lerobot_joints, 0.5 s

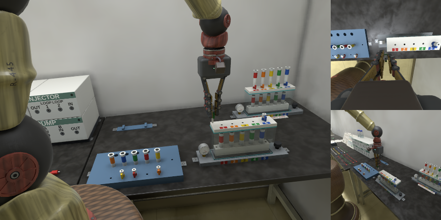R joints 61 13 30 89 1 49 -45, 307 -497 1021, 1 1 -100, -29 -96 -1, 12. Torso joints 257. Base. Camera -278 -142 1352, 86 -28 -43, -35 -93 -9
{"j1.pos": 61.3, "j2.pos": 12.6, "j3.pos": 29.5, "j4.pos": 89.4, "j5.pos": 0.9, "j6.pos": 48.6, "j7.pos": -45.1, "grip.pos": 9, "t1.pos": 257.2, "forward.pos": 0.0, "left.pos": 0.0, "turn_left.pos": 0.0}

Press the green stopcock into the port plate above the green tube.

{"j1.pos": 67.3, "j2.pos": 24.8, "j3.pos": 23.2, "j4.pos": 73.8, "j5.pos": 0.4, "j6.pos": 58.0, "j7.pos": -50.7, "grip.pos": 0, "t1.pos": 257.3, "forward.pos": -0.1, "left.pos": -0.2, "turn_left.pos": 0.0}
